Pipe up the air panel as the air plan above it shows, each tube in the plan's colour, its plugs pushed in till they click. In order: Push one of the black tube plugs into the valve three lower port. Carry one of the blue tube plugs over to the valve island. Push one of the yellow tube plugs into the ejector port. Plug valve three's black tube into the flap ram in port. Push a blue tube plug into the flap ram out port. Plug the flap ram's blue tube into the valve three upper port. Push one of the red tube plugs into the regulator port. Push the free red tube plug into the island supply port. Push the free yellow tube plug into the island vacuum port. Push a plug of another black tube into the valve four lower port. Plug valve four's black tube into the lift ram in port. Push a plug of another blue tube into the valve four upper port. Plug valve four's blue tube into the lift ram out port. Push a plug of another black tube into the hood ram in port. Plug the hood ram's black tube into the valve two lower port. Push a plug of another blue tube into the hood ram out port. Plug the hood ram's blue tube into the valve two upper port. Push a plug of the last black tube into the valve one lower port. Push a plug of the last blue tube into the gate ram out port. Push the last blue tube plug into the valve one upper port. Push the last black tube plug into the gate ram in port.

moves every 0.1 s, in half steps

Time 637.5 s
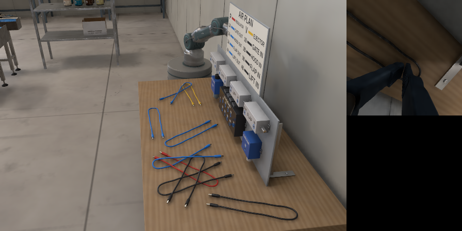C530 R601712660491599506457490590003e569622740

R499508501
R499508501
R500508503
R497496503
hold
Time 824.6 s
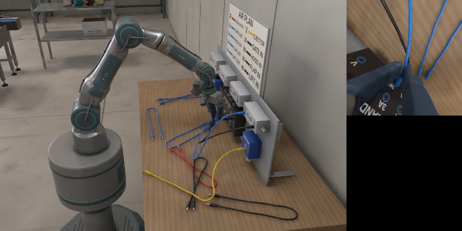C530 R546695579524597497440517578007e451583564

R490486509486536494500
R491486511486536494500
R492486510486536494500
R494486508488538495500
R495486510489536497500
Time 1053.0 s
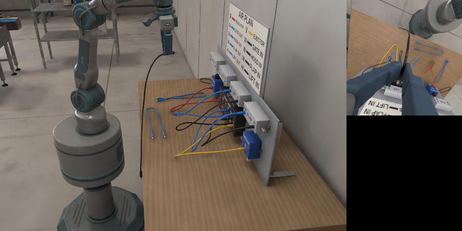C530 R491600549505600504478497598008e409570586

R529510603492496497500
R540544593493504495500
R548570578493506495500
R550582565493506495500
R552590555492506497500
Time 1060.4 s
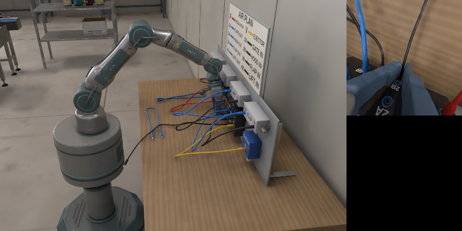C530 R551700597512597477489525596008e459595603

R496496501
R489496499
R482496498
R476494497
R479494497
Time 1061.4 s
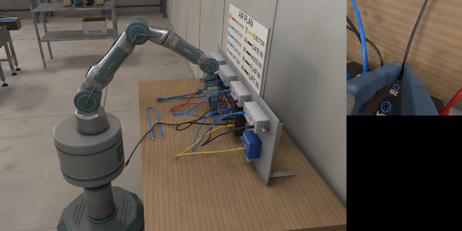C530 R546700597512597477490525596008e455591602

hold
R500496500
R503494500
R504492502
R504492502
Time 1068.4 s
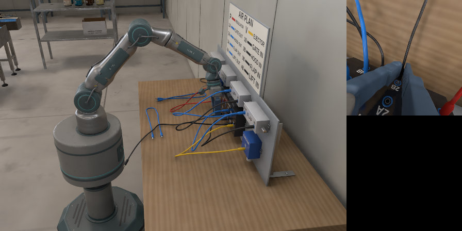C530 R550700597512597477490525596008e458593603

hold
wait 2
R500496500
R503494500
R506494500
R508494500
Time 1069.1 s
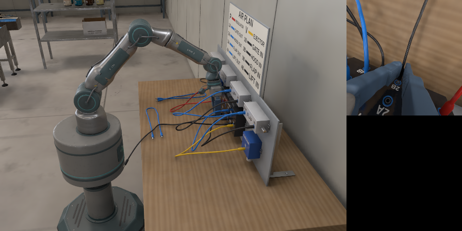C530 R550699597511597477490525596008e458594603

R511494501
R513492502
R513492502500500497500
hold
hold
R507494502
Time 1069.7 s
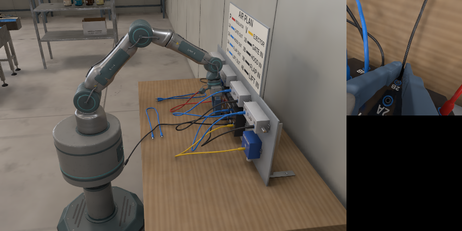C530 R550699598510597476490524596008e459594603

R500494500
R493494498
R486494499
R479494497
R479494497
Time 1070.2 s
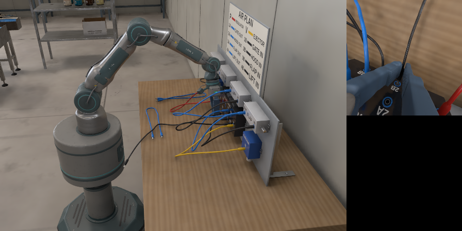C530 R548699597512597477490525596008e456592603

R485496498
R492496500
R494498500
hold
hold
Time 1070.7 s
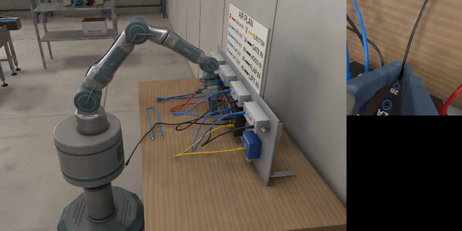C530 R546699597512597477490525596008e455591602

hold
hold
hold
R489476502
R478454509
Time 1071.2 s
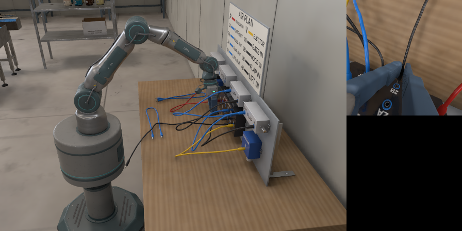C530 R545697597511597477490525596008e453590602

R467426514500496500500
R461410519500492500500
R455398527501484501500
R456398537503476503500
R462406556503468503500
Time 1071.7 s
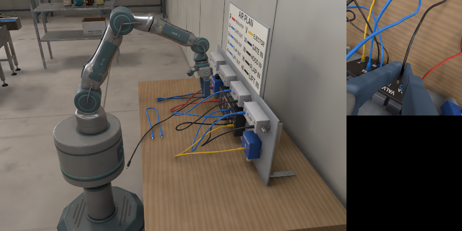C530 R535674604514597479478524595008e437579603

R469420576504462504500
R478432595504456504500
R483442604504450504500
R484446608504448504500
R483446607505446506500
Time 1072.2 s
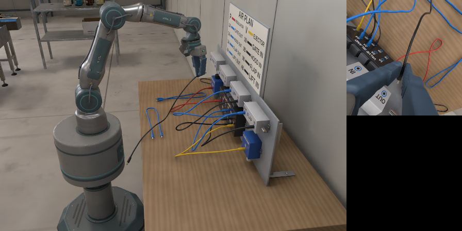C530 R529656629518598489440520578008e428576607

R483446607505444506500
R485448605503442506500
R485448605503444506500
R483446607503446506500
R482446605503448506500
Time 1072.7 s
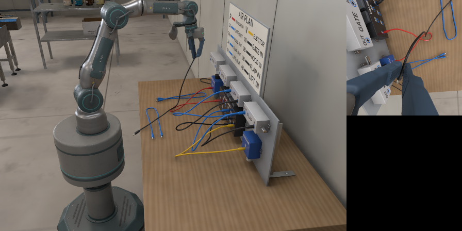C530 R524642658515599500408514537008e429577615

R482446605501452507500
R482446602501456507500
R483448601500462506500
R483450598501470504500
R484452595501478504500
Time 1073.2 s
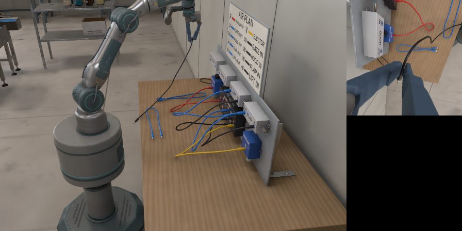C530 R520628686509600505400509499008e439587630

R488464570500490506500
R491482543
R494490527500506503500
R496486525501508501500
R498496515500512503500
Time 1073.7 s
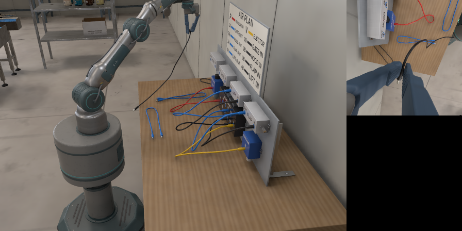C530 R517622700506600505400506497008e451604645

R499512493500522503500
R499516472499528501500
R495510459500530500500
R502518466501530501500
R505522463501538501500
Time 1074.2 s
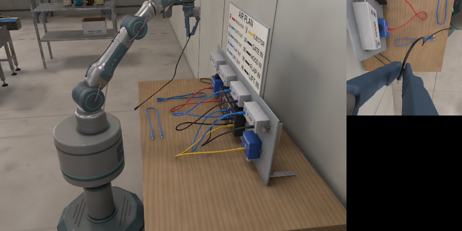C530 R518626695504600503402504521008e446596639

R505526452501554501500
R505528439501566501500
R505530437500572503500
R506532438500572503500
R507532439501572501500
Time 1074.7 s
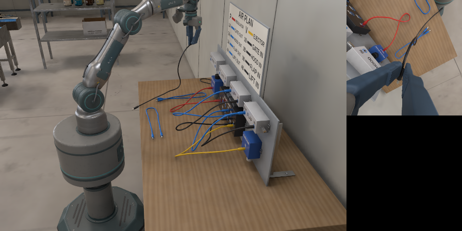C530 R520635681503600501431501573008e441587628

R508534434503572500500
R510540424503572500500
R516548419500562500500
R527554422500544500500
R536554441500524500500
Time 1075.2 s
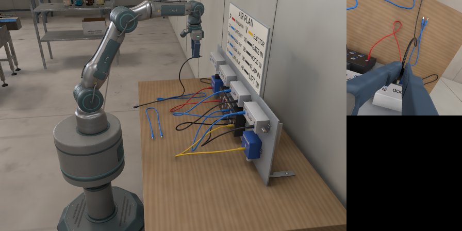C530 R525648662502600501484500599008e439583619

R544548471
R543536497
R534524505499500499500
R520514501
R507506499
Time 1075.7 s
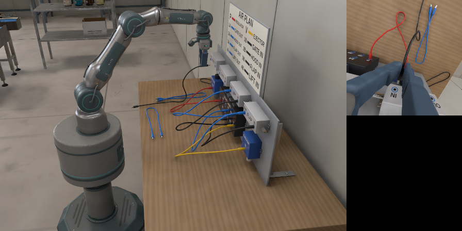C530 R535657659502600500488500599008e447588620

R501500499
hold
hold
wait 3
R496498496
hold
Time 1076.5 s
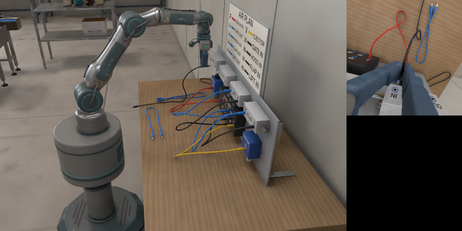C530 R536658659503600500488500599008e447588620

R497496497
hold
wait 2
R503496497
R506494497
R509494498
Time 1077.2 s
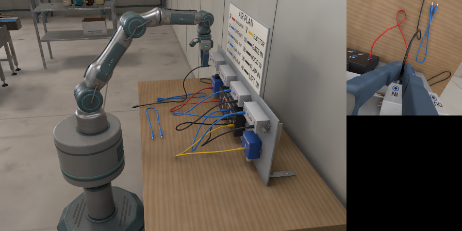C530 R537657659503600500488500599008e448589620

R507494499
R507494499
R509492498
R509494498
R506494497
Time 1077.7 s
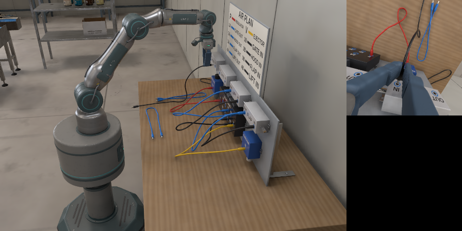C530 R540657659503600500488500599008e450591621

R504496499
R503498497
R501502499
R501502499
R501502499
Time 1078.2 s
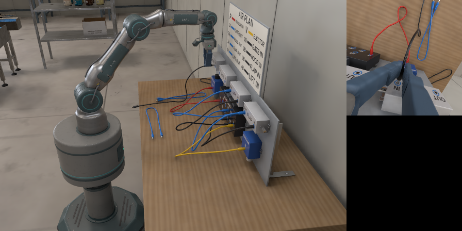C530 R541657659503600500488500599008e452592621

R501500499
R501500499
R501500499
R501502499
R500502497
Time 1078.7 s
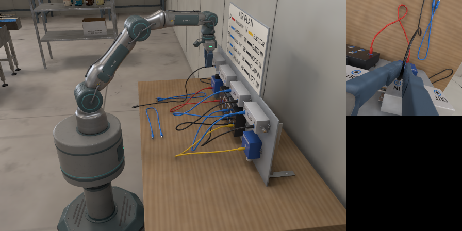C530 R542658659503600500488500599008e453593622

R500500497
R500500500
R500502500
R497498497
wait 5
R499496499
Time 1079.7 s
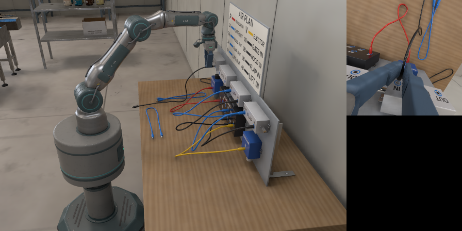C530 R542659659503600500488500599008e453593622

R501496499
R504494499
R507494499
R507494499
R507496499
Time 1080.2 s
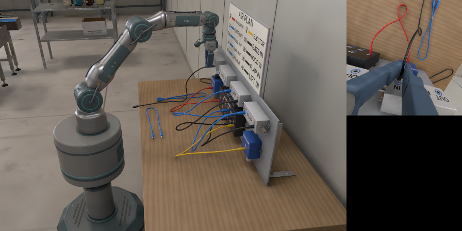C530 R543659659502600500488500599008e454595622

R510496499
hold
hold
hold
hold
R507496499
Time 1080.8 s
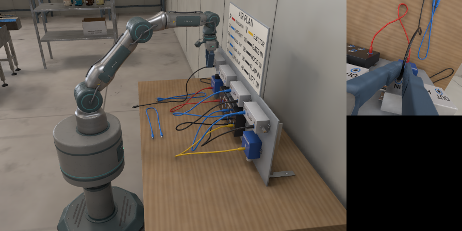C530 R544659660502600500488500599008e455596622

hold
hold
R501496499501500499509
R496496498500500500500
R494496497
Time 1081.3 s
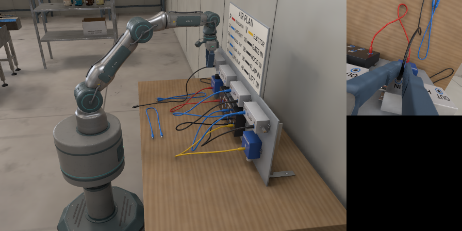C530 R544659660501600500488501599016e455596622

R492498497
R485502495
R479506495
R479508495
R485506495
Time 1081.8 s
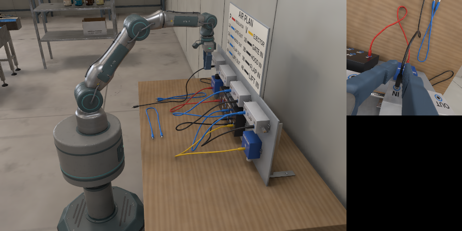C530 R540661659501600500488501599017e452592621

R492504497
hold
hold
R499496499500500500483
hold
hold
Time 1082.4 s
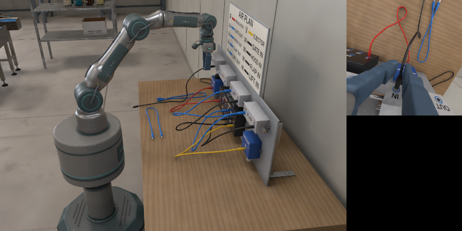C530 R540661659501600500488501599013e451592621

hold
hold
hold
hold
R500496497
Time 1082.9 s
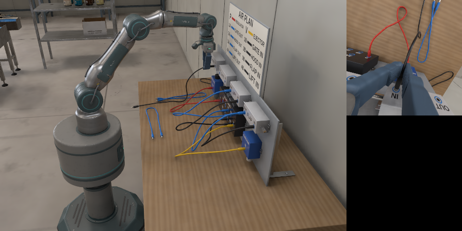C530 R540661659501600500488500599007e451592621

R506496497
R509496498
R514496498501500499500
R520496498
R524496500
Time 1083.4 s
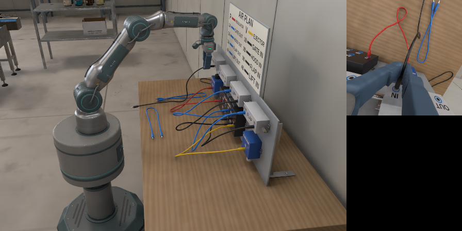C530 R540661659500600500487500599006e453594622

R528498499
R533498500
hold
hold
hold
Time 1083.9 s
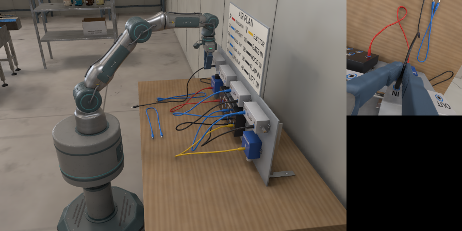C530 R541661659500600500487500599006e455596622

R511498498500500497514
R500498497500500500500
R497498497
R493496495
R482482495
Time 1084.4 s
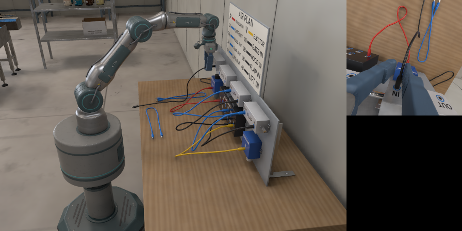C530 R541661659499600499487500599021e454594622

R468466491
R448450485
R431444468500502500512
R423456435500512500500
R423476405499524501500
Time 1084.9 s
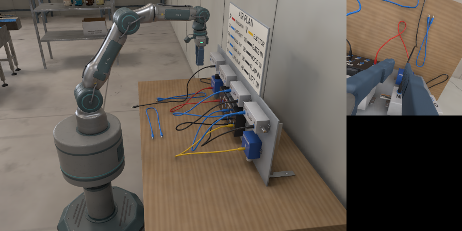C530 R527651651500600500491500600033e439582615

R424490391497544503500
R425494390496564504500
R428496393494576505500
R430498396494580505500
R432498397494582505500
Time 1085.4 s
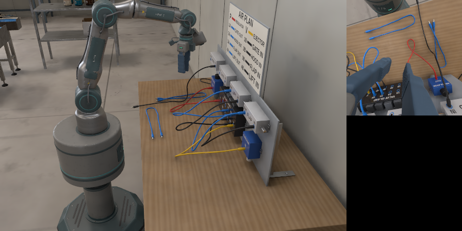C530 R508650623496600498547504588033e419572602

R432498397495582507500
R433498399495582507500
R433498399497582508500
R432498400497582508500
R433498402497582508500
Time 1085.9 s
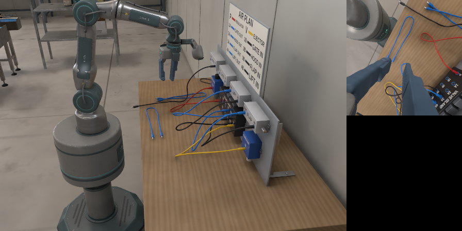C530 R490650596489599501595510531033e403569595

R433498402500584508500
R434498400500584508500
R434498400501582507500
R436498402501582507500
R436502402504582507500
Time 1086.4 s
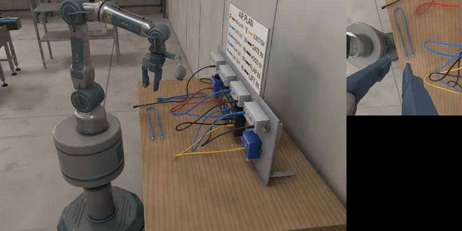C530 R473650569488598513588517456033e394568594

R437510403504582507500
R440528406503582506500
R444548413504580504500
R454576428503574503500
R466598444501564501500
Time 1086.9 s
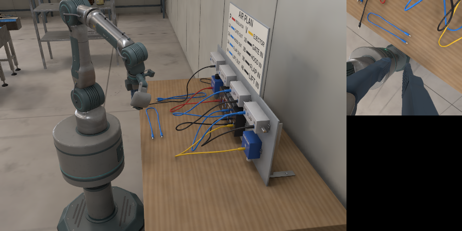C530 R458661546499597525535524409033e394568592

R479604465501544501500
R490598482500526500500
R496582493499512501500
R497564500
R499546501
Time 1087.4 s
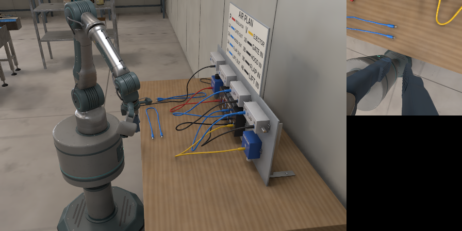C530 R455685541503597526512525404033e401569583

R499530501
R499514501
hold
hold
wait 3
R498498504
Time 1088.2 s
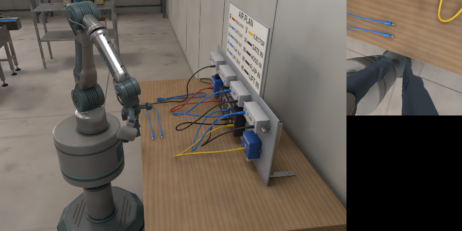C530 R455690541503597525512525404033e403569581

hold
hold
hold
B500502500
B499509500
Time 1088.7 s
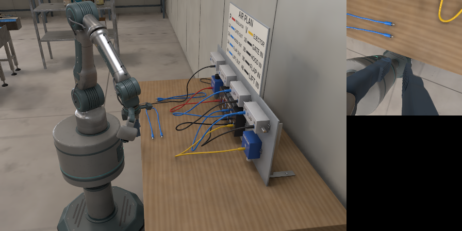C530 R455690542503597525512525404033e403569581

R498498504 B497519500
B496529500
B495538501
B494546501
B493553500
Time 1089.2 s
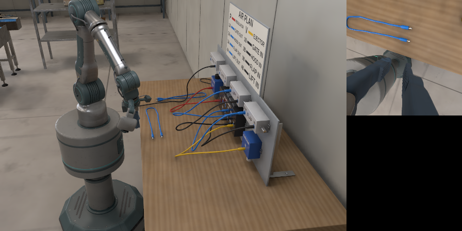C530 R452690561503597525513525404033e400569599

B492559500
B491563501
B491566501
B491568501
B491569501
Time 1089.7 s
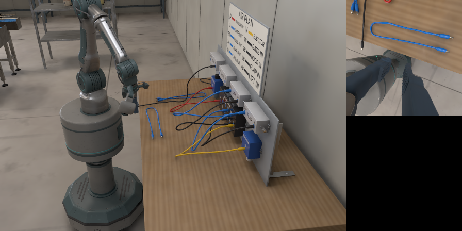C530 R447690597503597525513525404033e395569633

B491567501
B492564500
B492559500
B493554501
B494547501
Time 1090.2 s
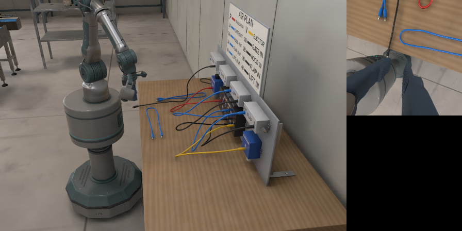C530 R443690629503597525513525404033e391569666

B495539500
B496529500
B497520500
B498510500
hold
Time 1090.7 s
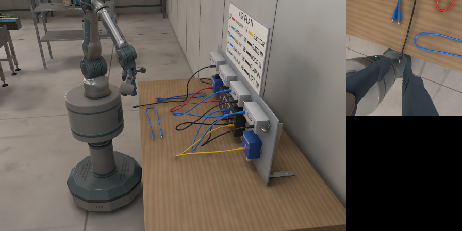C530 R441690641503597525513524404033e388569680

hold
hold
hold
R498500504500500500494
R498512507499500499500
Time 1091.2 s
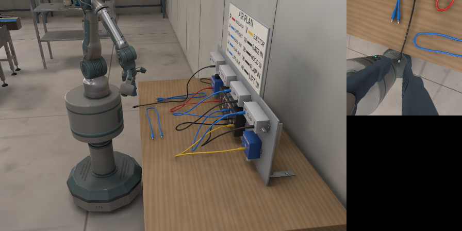C530 R441690641503597525513525404027e388569680

R499528511
R500546518496498496500
R502558523495496494500
R502556523495496494500
R500546518
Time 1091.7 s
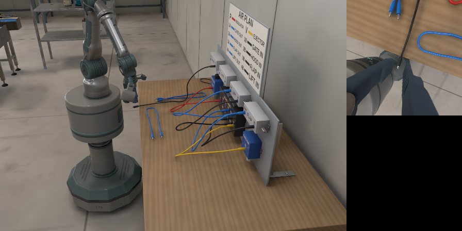C530 R441704645506597522516521404027e392571677

R499532514
R498520510
R498508504
hold
hold
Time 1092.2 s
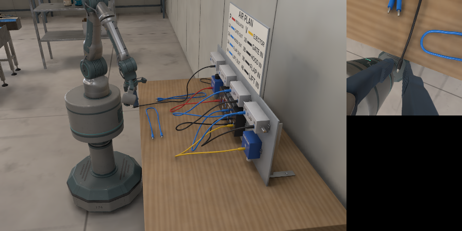C530 R441708647506597522516521404027e395571675

R494508505501500499495
R490518509503500497500
R490524509504500499500
R492524510504498499500
R494526511
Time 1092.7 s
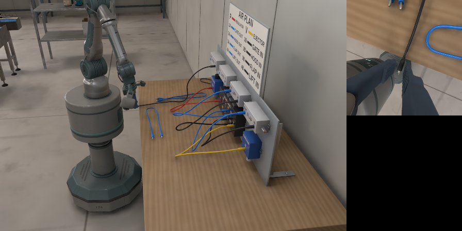C530 R440714649507596525517524404022e398573671

R495526510
R500522508
R500516506
R498506507
R498498507
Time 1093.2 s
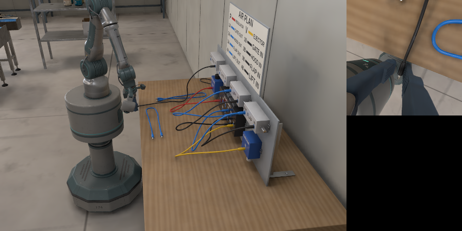C530 R440719651507596525517524404022e401574668

hold
hold
R497498503500500500487
hold
hold
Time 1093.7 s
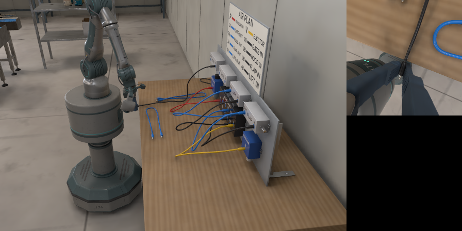C530 R440719651507596525517524404011e401574669

hold
hold
R499498501500500500497
hold
hold
R494498500
